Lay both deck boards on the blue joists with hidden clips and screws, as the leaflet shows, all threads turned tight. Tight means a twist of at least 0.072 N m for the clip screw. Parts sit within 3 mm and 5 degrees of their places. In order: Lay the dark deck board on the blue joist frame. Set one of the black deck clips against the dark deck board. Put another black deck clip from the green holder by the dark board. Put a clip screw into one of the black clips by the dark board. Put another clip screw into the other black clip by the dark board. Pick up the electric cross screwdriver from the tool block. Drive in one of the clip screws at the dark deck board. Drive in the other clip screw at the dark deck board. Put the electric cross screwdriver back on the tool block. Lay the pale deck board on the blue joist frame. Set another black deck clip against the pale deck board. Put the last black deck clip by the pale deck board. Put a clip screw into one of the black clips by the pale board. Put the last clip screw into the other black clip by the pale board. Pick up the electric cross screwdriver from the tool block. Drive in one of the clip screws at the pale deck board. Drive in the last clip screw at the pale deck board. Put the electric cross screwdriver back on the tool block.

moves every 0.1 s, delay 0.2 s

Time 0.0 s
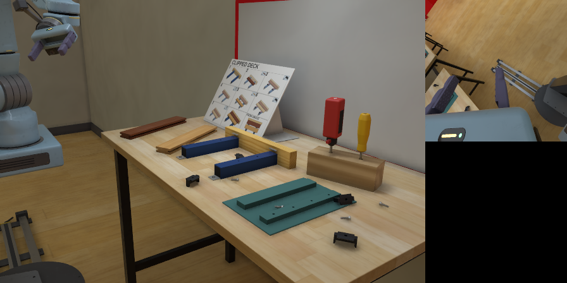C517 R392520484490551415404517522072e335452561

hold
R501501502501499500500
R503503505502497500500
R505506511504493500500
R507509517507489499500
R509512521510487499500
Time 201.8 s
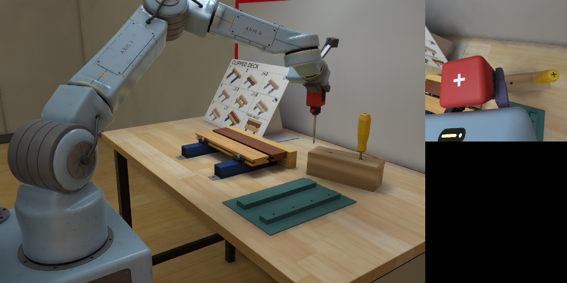C517 R576545514552556565579498439041e473495480

R451502527501497501500
R451501528501497500500
R452500526500498500500
R452501526500498501500
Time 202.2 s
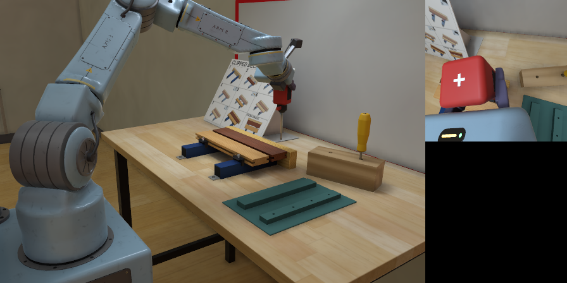C517 R555546526549556567581499442041e455490484

R451502527501497501500e461498503
R452502526
R452501526500498500500
R451500527500497501500
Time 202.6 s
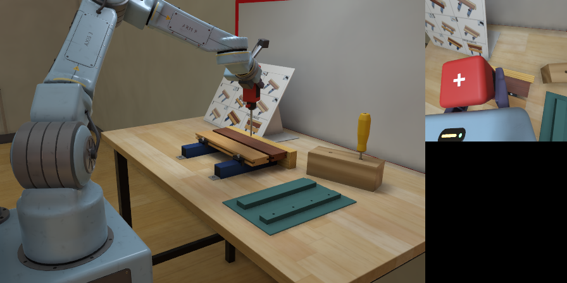C517 R534546538546556569583499445041e438488485

R451501526500497501500
R450501527501497501500
R451501526e466504498
R455501525500498500500
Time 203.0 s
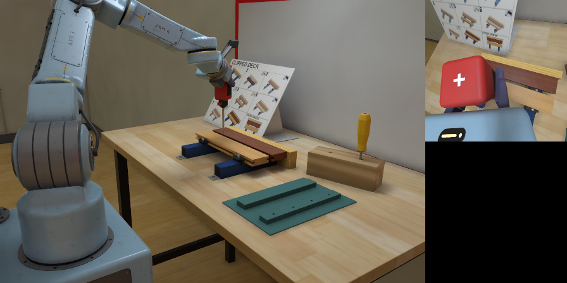C517 R512547550543556571585500448041e422487484

R459501523500497500500
R470500516
R481500509
R492500504
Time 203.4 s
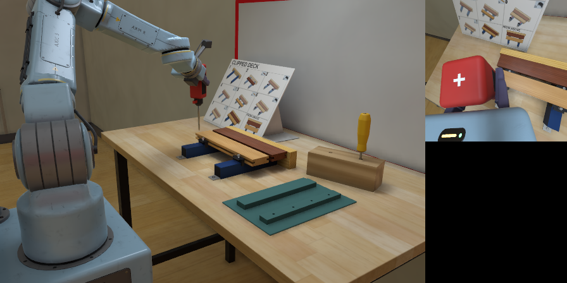C517 R494548560541556572587500451041e409489483

R497499502
R500499500
hold
R501499499
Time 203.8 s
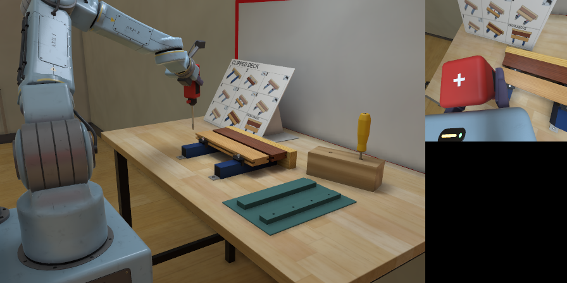C517 R490548562541556572587500451041e406489483

R506500496
R511501493
R517503490
R519504488
R514506491
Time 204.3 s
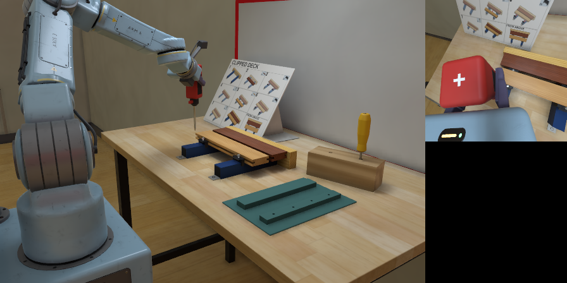C517 R493548561541556572587500451041e408489483

R506507495
R501507499
R501506499
R500506500
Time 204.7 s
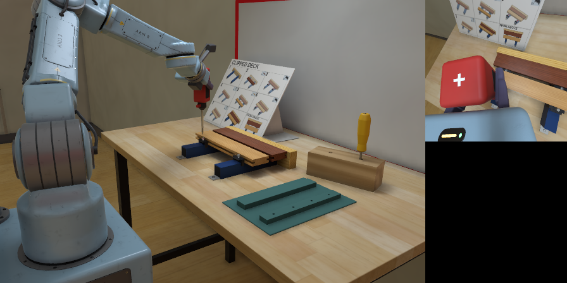C517 R498551557541556572587500451041e411490485

R499505500
R499504500
R499504500
hold
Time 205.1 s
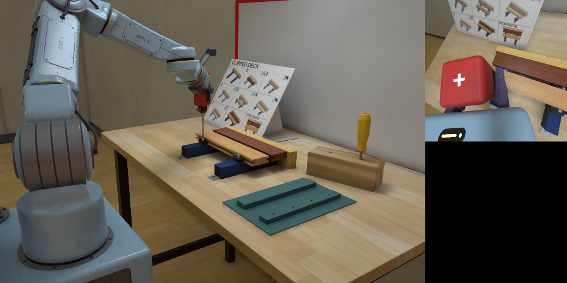C517 R499553557541556572587500451041e411492486

R500504501
hold
hold
R499504501
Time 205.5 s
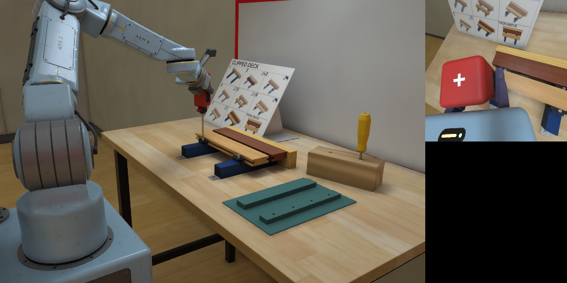C517 R499554557541556572587500451041e411492486

hold
R499505501
hold
hold
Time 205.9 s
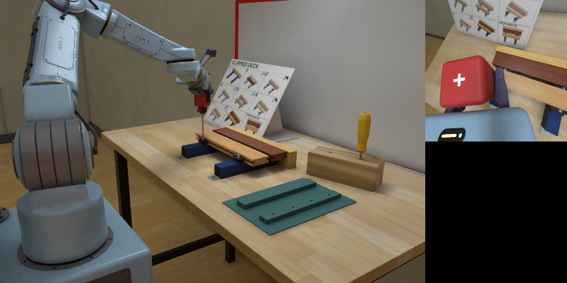C517 R499554557541555572587500451041e411492486

hold
hold
R499505502
hold
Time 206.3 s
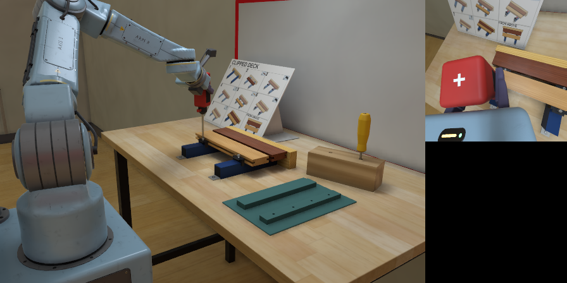C517 R499554557541555573587500451041e411492486

hold
R500506501
hold
hold
